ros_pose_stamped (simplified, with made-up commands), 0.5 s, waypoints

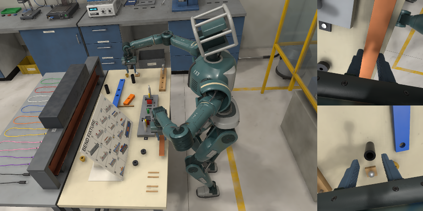R 588 -374 110, -1 -1 -100, 100 1 -1, 48. L 327 238 41, 0 1 -100, -100 -3 0, 30. Base. Camera 204 1107 1099, 10 -73 -67, -99 -6 -9
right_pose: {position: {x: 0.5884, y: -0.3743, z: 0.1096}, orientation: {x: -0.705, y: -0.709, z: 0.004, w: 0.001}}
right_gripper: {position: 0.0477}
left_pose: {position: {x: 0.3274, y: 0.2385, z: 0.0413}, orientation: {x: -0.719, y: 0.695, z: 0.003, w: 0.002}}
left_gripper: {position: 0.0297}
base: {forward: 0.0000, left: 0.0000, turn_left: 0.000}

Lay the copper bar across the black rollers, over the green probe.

right_pose: {position: {x: 0.5885, y: -0.3746, z: 0.1093}, orientation: {x: -0.705, y: -0.709, z: 0.004, w: 0.001}}
left_pose: {position: {x: 0.3544, y: 0.1542, z: 0.1118}, orientation: {x: -0.715, y: 0.699, z: 0.002, w: 0.003}}
left_gripper: {position: 0.0001}
base: {forward: -0.0003, left: 0.0002, turn_left: 0.000}
